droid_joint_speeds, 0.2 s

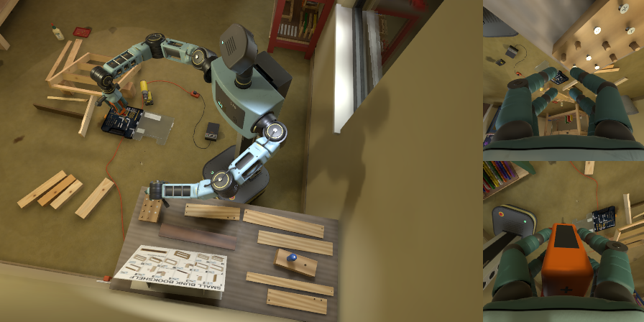R joints 47 69 -41 92 -105 99 -95, 472 -437 232, 0 -2 -100, 34 -94 2, 34, tips 19 -23 130, 19 27 131, -19 25 131, -19 -25 131. L joints 77 11 -106 54 -70 53 33, 553 -4 87, -1 -37 -93, 100 -4 0, 18, tips 19 17 131, 19 -17 131, -19 -17 131, -19 17 131. Torso joints 792. Base. Camera 577 520 1441, -31 -27 -91, -78 63 8

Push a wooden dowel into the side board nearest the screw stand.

[0.00, 0.00, 0.00, 0.00, 0.00, 0.00, 0.00, 0.83, 0.000, 0.000, 0.000, 0.000, 0.000, 0.000, 0.000, 0.000, 0.000, 0.000, 0.000, 0.000, -0.20, -0.14, 0.01, -0.31, 0.00, -0.09, -0.19, 0.84, 0.000, 0.000, 0.000, 0.000, 0.000, 0.000, 0.000, 0.000, 0.000, 0.000, 0.000, 0.000, 0.000, 0.000, 0.000, 0.00]
